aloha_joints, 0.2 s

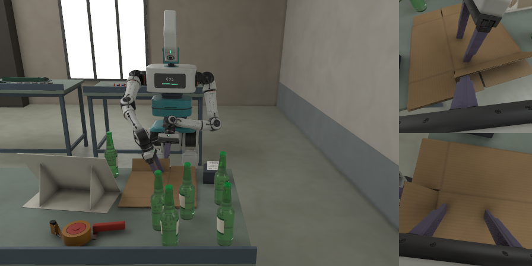R joints 68 2 -89 32 99 -63 -69, 586 -9 768, -1 37 -93, 100 4 0, 95. L joints 24 13 -65 106 -8 -85 62, 457 7 797, 64 -6 -77, -9 -100 0, 0. Torso joints 394. Base. Camera 2156 251 1592, -94 -3 -34, -3 100 1
[0.415, 0.232, -1.133, 1.857, -0.131, -1.480, 1.074, 0.00, 1.191, 0.043, -1.546, 0.561, 1.725, -1.097, -1.208, 0.75, 0.394, 0.000, 0.000, 0.000]

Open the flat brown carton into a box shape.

[0.402, 0.237, -1.144, 1.780, -0.177, -1.379, 1.104, 0.00, 1.167, 0.028, -1.552, 0.534, 1.720, -1.080, -1.226, 0.75, 0.393, 0.000, 0.000, 0.000]
